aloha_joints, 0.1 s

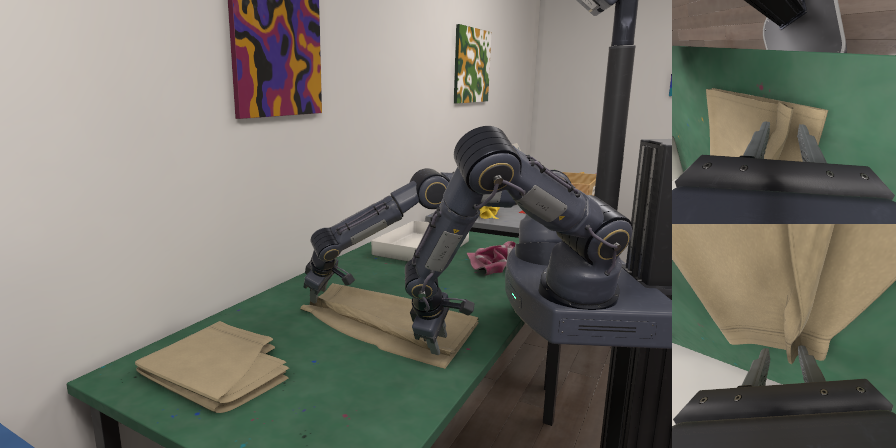R joints -20 92 -24 31 -32 65 53, 698 -130 845, 21 -52 -83, 40 82 -41, 40. L joints 24 51 15 113 -13 31 -23, 361 143 844, -20 -46 -87, 35 79 -50, 40. Torso joints 587. Base. Camera 428 1291 1416, 14 -96 -24, -99 -14 -2
[0.421, 0.890, 0.257, 1.969, -0.231, 0.542, -0.403, 0.36, -0.342, 1.600, -0.427, 0.543, -0.553, 1.137, 0.933, 0.37, 0.587, 0.000, 0.000, 0.000]

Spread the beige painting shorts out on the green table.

[0.403, 0.845, 0.250, 1.987, -0.233, 0.550, -0.387, 0.39, -0.362, 1.539, -0.422, 0.635, -0.548, 1.076, 0.959, 0.39, 0.587, 0.000, 0.000, 0.000]
